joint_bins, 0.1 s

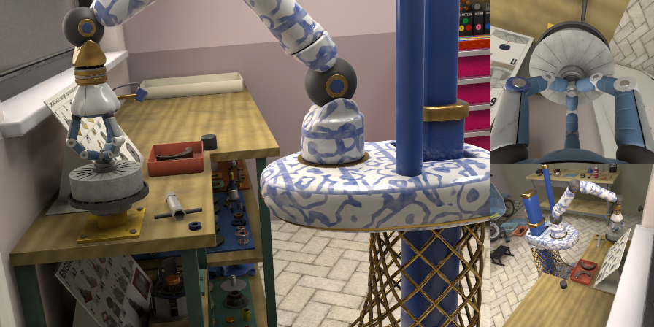R joints -1 30 17 89 -10 63 -54, 543 118 945, 0 0 -100, 25 97 0, 14, tips 0 -15 132, 13 8 132, -13 7 132. Torso joints 478. Camera 325 1209 1225, -5 -96 -28, -99 8 -7

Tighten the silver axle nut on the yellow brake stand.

121 127 118 128 133 127 171 0 128 128 128 128 128 128 128 128 128 128
